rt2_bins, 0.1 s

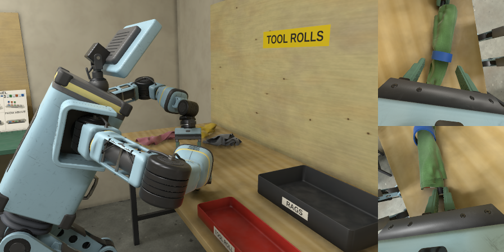R 420 -192 16, 24 61 -75, 94 -35 1, 13. L 473 -15 70, -16 -34 -93, -90 43 0, 76. Base. Camera 11 -1136 501, 37 90 -24, 92 -39 -2

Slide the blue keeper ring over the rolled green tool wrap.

0 128 128 128 128 128 128 239 126 126 122 128 128 128 78 128 128 128
